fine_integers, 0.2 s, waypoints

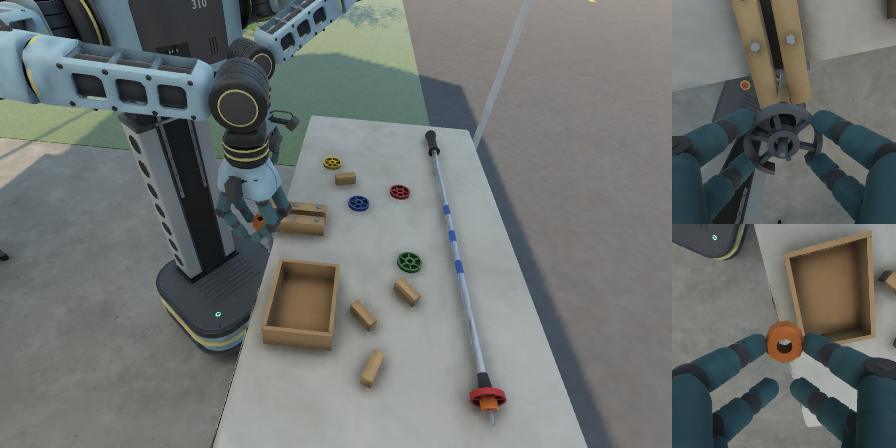R 524 -169 994, -3 0 -100, 91 40 -3, 22, tips 18 -19 131, 19 20 131, -19 12 129, -19 -12 129. L 327 3 940, 0 0 -100, 42 -91 0, 39, tips 18 27 131, 19 -28 131, -19 -29 131, -19 28 131. Base. Camera 880 -406 1399, -45 57 -69, 75 66 6
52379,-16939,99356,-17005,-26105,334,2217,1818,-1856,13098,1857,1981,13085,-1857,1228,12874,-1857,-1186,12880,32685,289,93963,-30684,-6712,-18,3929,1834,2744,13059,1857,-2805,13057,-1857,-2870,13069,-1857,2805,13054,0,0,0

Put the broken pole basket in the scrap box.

52381,-16947,99318,-16862,-26272,242,654,1819,-1380,12969,1857,1289,12881,-1857,1265,12887,-1857,-1223,12894,32667,280,97496,-30674,-6703,-1,2521,1815,1779,12875,1857,-1264,12693,-1857,-1227,12681,-1857,1256,12688,9,-11,0
